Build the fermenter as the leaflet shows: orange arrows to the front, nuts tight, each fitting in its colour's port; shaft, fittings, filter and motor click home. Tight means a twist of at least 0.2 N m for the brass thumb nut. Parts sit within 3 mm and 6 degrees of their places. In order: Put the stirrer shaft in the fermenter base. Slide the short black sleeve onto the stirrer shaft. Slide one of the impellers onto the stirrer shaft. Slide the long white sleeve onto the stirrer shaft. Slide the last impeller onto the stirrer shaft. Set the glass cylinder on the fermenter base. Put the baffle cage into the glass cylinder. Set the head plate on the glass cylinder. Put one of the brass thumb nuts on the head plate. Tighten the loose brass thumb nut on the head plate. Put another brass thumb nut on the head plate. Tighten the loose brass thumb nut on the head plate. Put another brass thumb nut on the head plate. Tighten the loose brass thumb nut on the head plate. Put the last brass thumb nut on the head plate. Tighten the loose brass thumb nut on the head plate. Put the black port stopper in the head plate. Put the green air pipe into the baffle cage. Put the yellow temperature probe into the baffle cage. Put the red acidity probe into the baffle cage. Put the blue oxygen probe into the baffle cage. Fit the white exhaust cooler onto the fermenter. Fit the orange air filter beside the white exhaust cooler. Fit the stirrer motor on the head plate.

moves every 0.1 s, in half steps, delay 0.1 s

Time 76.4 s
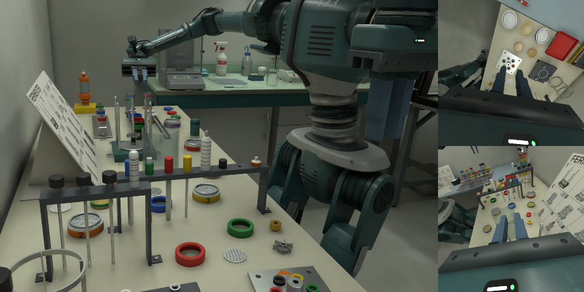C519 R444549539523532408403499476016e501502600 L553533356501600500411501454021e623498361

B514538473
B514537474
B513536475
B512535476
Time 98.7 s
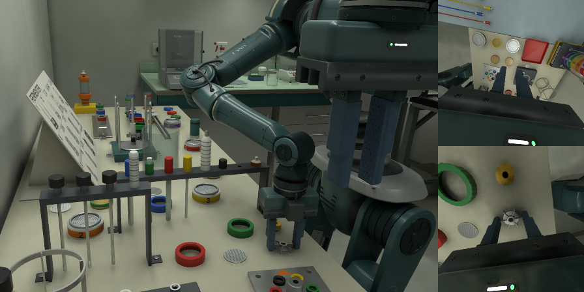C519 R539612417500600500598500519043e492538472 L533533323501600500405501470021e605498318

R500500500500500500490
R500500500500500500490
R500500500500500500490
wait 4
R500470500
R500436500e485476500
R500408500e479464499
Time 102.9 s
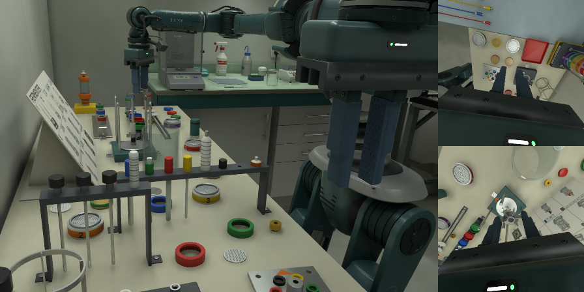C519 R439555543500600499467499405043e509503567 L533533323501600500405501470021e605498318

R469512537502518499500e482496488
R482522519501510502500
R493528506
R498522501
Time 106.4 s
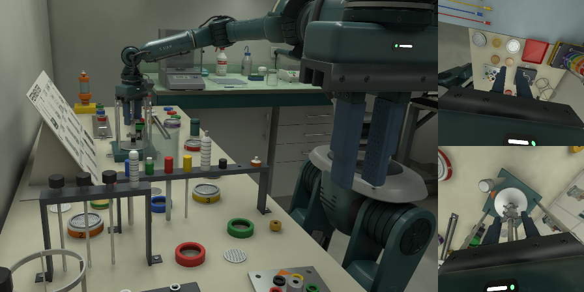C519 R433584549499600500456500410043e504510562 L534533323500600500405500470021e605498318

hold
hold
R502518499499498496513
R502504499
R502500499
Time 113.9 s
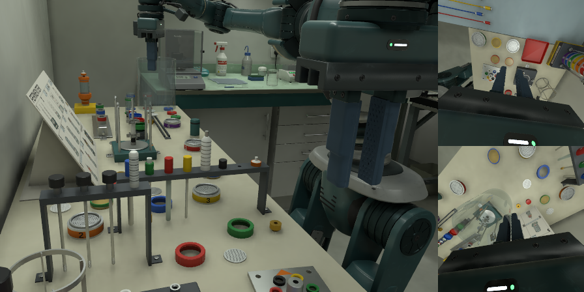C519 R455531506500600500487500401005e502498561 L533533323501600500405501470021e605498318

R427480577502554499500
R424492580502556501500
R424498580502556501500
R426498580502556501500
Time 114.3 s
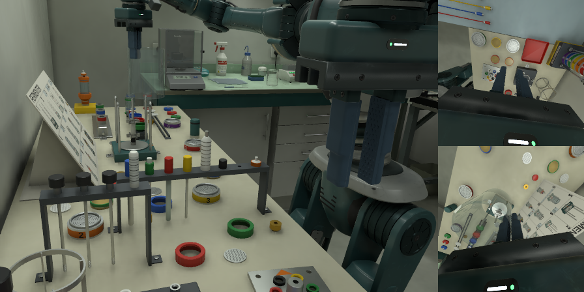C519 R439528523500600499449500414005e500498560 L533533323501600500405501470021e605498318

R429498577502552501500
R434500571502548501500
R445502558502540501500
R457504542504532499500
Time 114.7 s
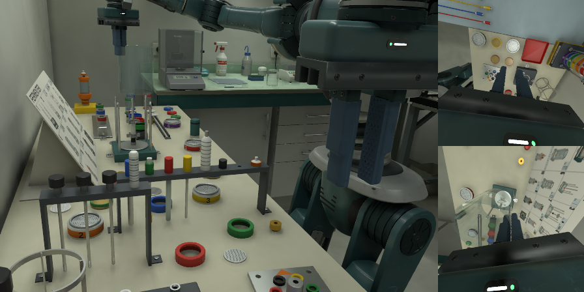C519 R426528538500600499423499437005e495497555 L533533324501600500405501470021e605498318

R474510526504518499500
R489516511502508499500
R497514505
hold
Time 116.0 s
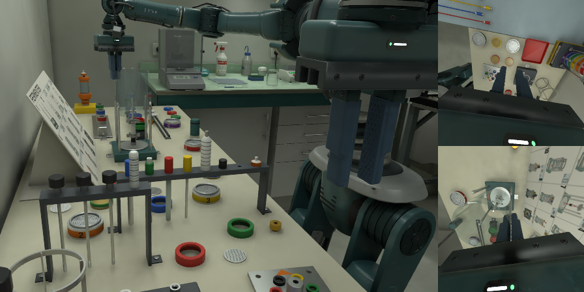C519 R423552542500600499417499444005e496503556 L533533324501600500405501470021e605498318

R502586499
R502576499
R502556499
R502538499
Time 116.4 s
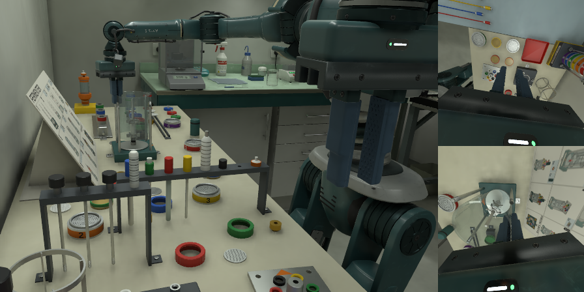C519 R423569542500600499417500444005e496508555 L533533324501600500405501470021e605498318

R502518499
hold
hold
R501494502
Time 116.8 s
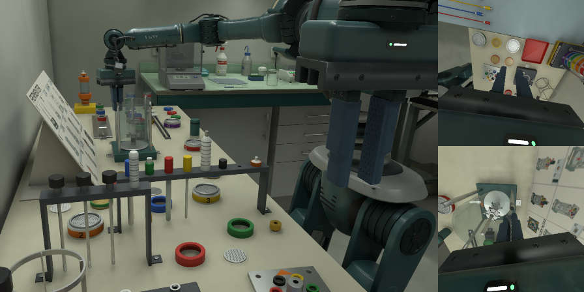C519 R423572542500600499417500444005e496509555 L533533323501600500405501470021e605498318

hold
hold
hold
R500508500
R498516501
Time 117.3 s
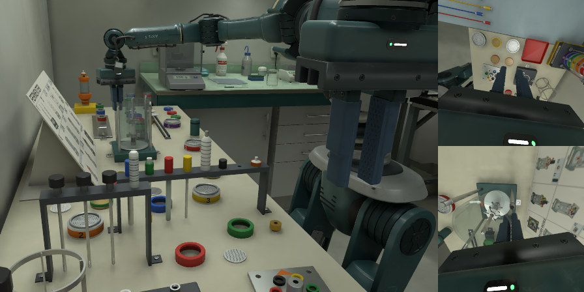C519 R423572542500600499417500444005e496509555 L533533323501600500405501470021e605498318

R498520501
R500516500
R502510499
hold
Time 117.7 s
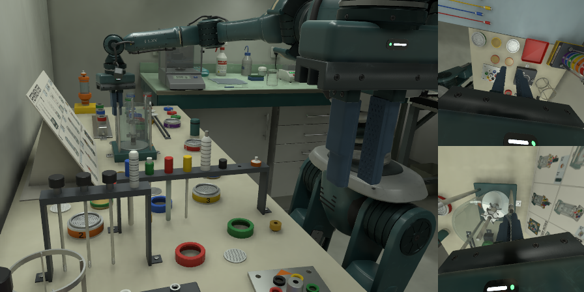C519 R422576542500600499417500444005e496511554 L533533323501600500405501470021e605498318

hold
R500502500500500500516
R500500500
hold
R500498500
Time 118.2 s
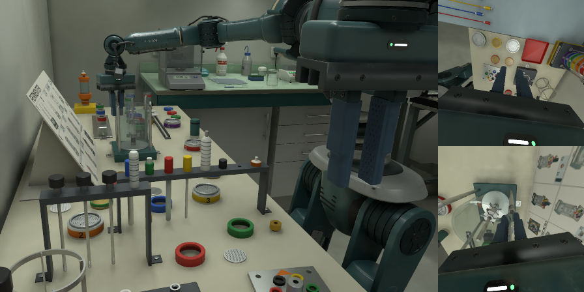C519 R422576542500600499417499444021e496511554 L533533323501600500405501470021e605498318

hold
hold
R500470500 L473512509502490501533
R503440497 L445526519502482501500
R520424489500504500500 L420538525505474503500
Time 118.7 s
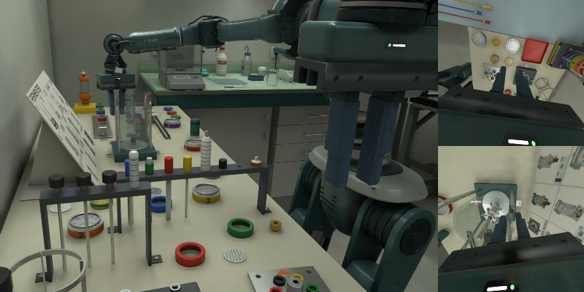C519 R423572542500600499417499444021e496509555 L530535325500600501406500466030e600498317

R542424479500508500500 L407544531505470505500
R565428470500512500500 L403546532505468505500
R577434463499514498500 L401546533505466505500
R584436459499516498500 L399546533505466505500
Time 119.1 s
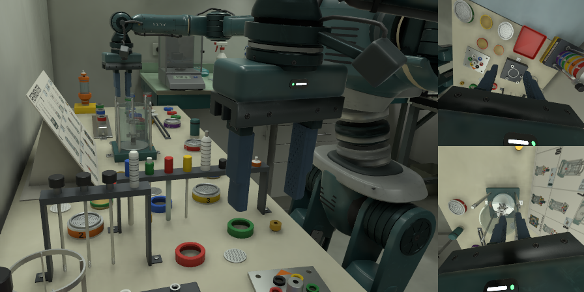C519 R433556537499600500414499449021e505504563 L510544331498600504416500446054e582499317

R584438457499516498500 L399546533505466505500
R584438457499516498500e523490515 L401546533506466507500e416508520
R582440459499514498500e530488521 L401546531504466507500
R575444463499514498500e527486518 L398544529504468507500
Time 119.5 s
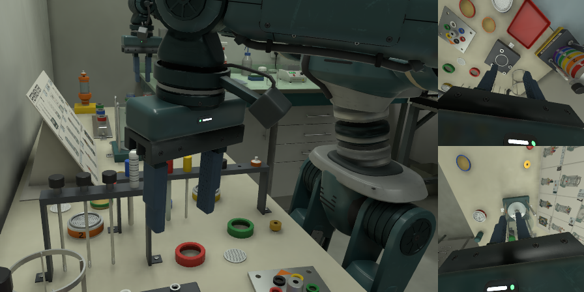C519 R450543528500600500409500459021e513501569 L489554337493600507432501427054e564501322

R564452468499512498500 L399546531504468507500
R549466475499508498500 L399546531504466507500
R533476483499506498500 L399546531502466508500
R518488491 L402544530502468508500
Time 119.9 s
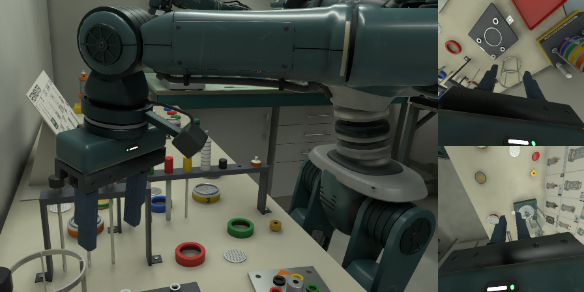C519 R462534522499600501406500466021e516499571 L468563343488599508451501413054e546505331

R505496497 L406542529502470508500
L419538524502472506500
L434532517502478506500
L459528511501486504500
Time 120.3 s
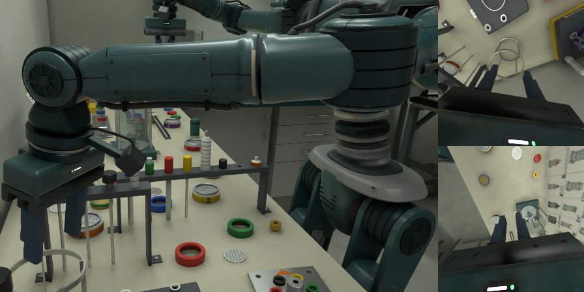C519 R464533522500600500406500467021e516499571 L450572349483598506471500404054e533510344

L478524504
L492514500499498502500
hold
hold
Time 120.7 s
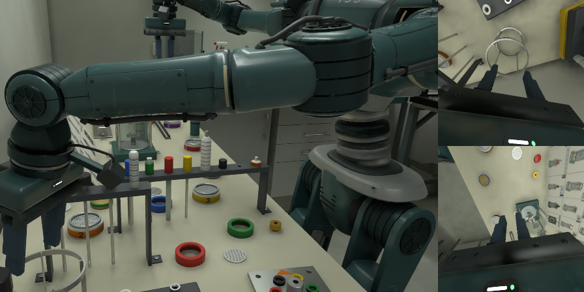C519 R464533522500600500406500467021e516499571 L446576350481598505475500403054e530512347

L500500500
L500500500
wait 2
L506512507502494499500
L512526513502490499500
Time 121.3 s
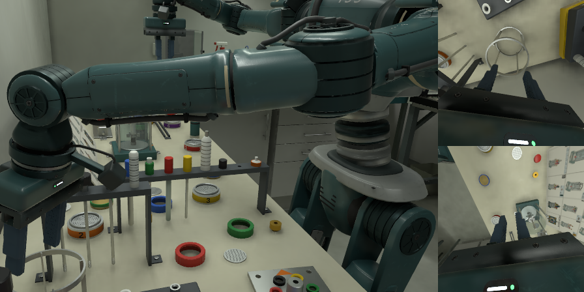C519 R464533522500600500406500467021e516499571 L446576350480598505476500403054e531512347

L511532511500492500500
L506528507500494500500
L503528505
L501526502
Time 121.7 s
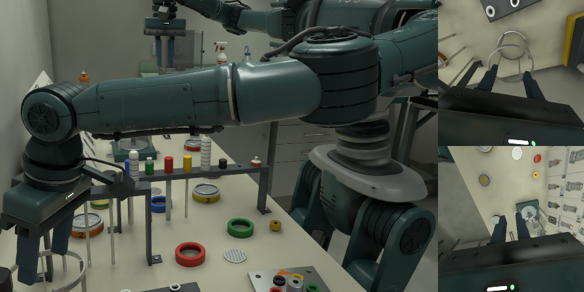C519 R464533522500600500406500467021e516499571 L448583352480598504481501402054e532515346

L500516500
L500506500
hold
hold
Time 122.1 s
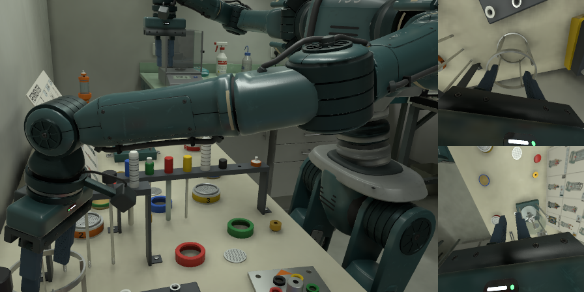C519 R464533522500600500406500467021e516499571 L448586352480598504481500402054e531516347

hold
L500502500500500500525
hold
hold
hold
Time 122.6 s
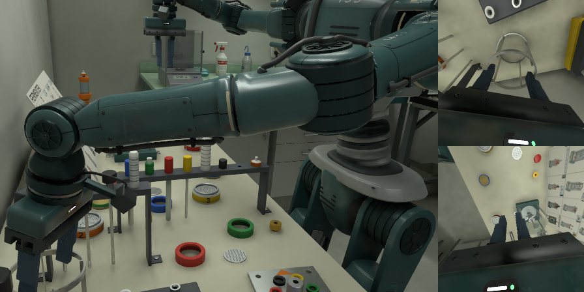C519 R464533522500600500406500467021e516499571 L448586352480598504481500402071e532516347

hold
hold
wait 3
L500472500
L500442500
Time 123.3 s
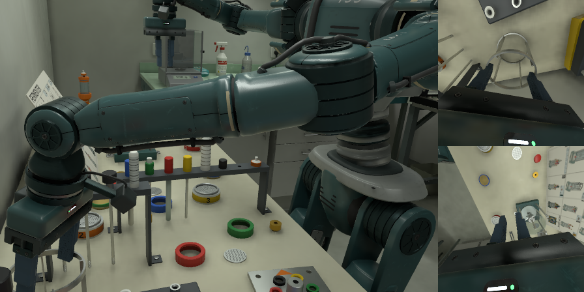C519 R464533522500600500406500467021e516499571 L448584352481598504481501402074e532515347

L499412498
L500400500
L499394498
L502394499
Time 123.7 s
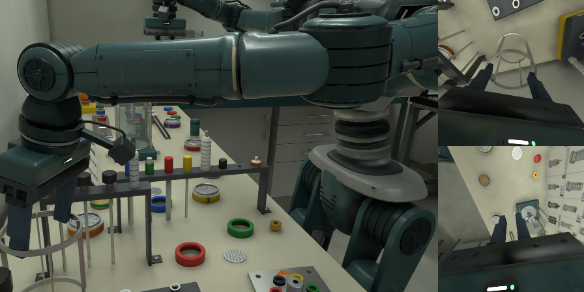C519 R464533522500600500406500467021e516499571 L448564352480598504481501402074e533506343

L504394501
L509394502
L516396504
L522402506498500501500
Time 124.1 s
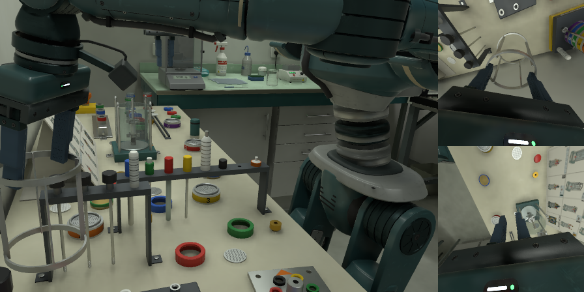C519 R464533522500600500406500467021e516499571 L450542353480598505481501402074e534496342

L530416511
L534432512
L527450509
L520466505
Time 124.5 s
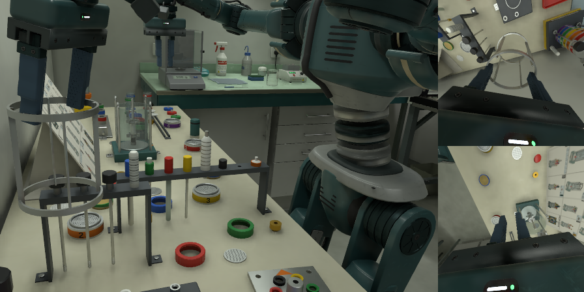C519 R464533522500600500406500467021e516499571 L456527355480598504481500402074e538489338

L509482504
hold
hold
hold
hold
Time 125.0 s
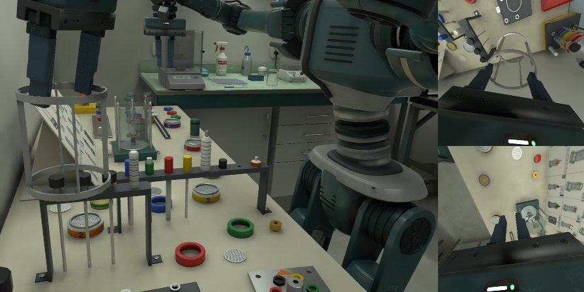C519 R464533522500600500406500467021e516499571 L457525355480598504481500402074e539488338

B500499500
B500498500
B500497500
B500497500
B500496500
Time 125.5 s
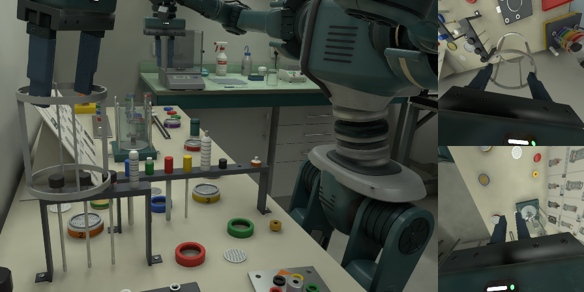C519 R463533523500600500406500467021e515499572 L457525356480598504481500402074e539488339

B500495500
B500494500
B500493500
B500493500
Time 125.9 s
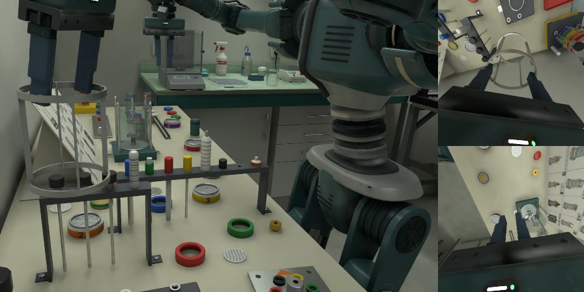C519 R463533525500600500406500467021e515499574 L456525359480598504481500402074e538488341

B500492500
B500492500
B500491500
B500490500
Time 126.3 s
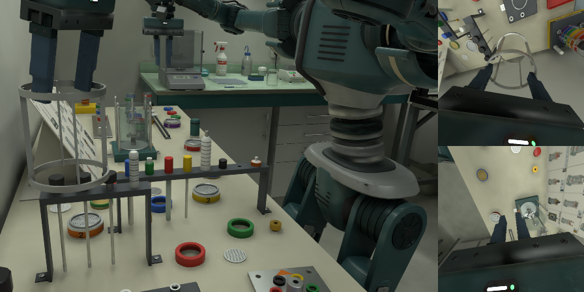C519 R461533528500600500406500467021e513499577 L455525362480598504481500402074e537488345

B500490500
B500490499
B500489499
B500489500
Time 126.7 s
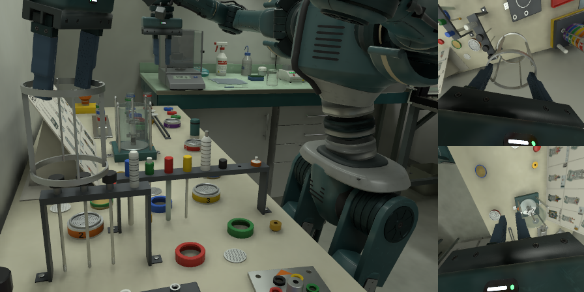C519 R460533533500600500406500467021e512499582 L453525366480598504481500402074e535488349

B500489500
B500489500
B500489500
B500489500
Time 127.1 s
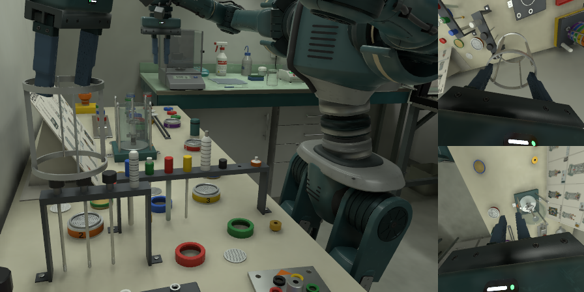C519 R458533537500600500406500467021e511499586 L451525371480598504481500402074e533488353

B500489500
B500489500
B500489500
B500490500
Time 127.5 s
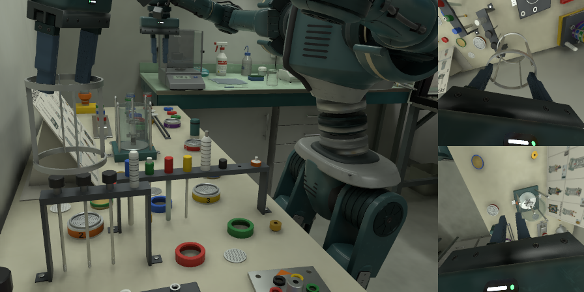C519 R457533541500600500406500467021e509499590 L450525375480598504481500402074e532488358

B500490500
B500491499
B500491499
B500492500
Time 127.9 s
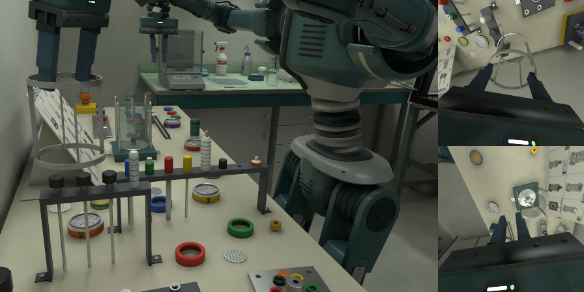C519 R456533545500600500405500467021e508499594 L448525379480598504481500402074e530488361

B500492500
B500493500
B500494500
B500495500
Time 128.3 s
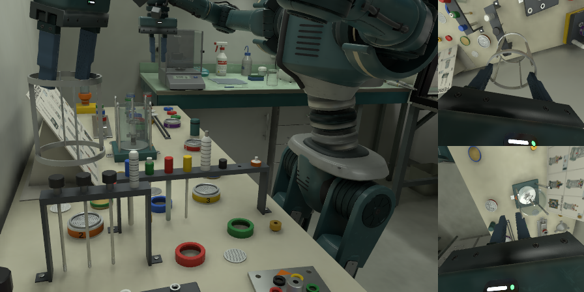C519 R455533548500600500405500467021e507499597 L447525382480598504481500402074e529488364

B500495500
B500496500
B500497500
B500498500
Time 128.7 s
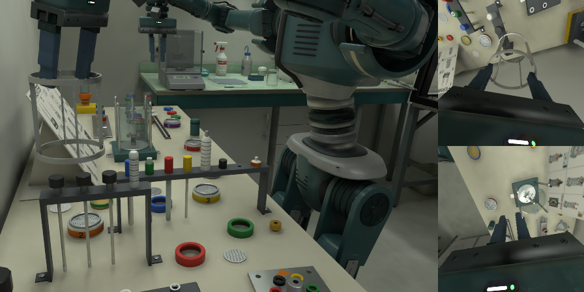C519 R454533550500600500405500467021e506499599 L447525384480598504481500402074e529488366

hold
hold
B500499500
hold
B500497500
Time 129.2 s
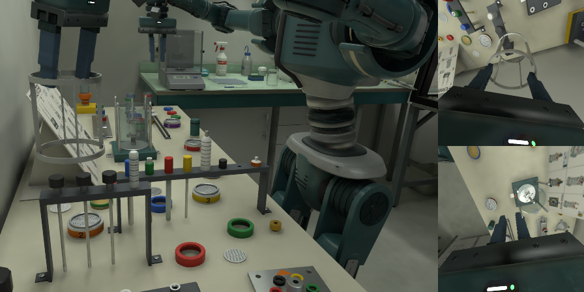C519 R454533550500600500405500467021e506499599 L447525384480598504481500402074e529488366

B500497500
B500496500
B500495500
B500494500
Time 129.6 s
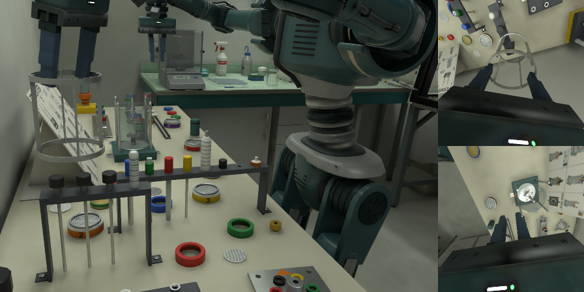C519 R453533552500600500405500467021e506499601 L446525385480598504481500402074e528488368

B500494500
B500493500
B500492500
B500492500
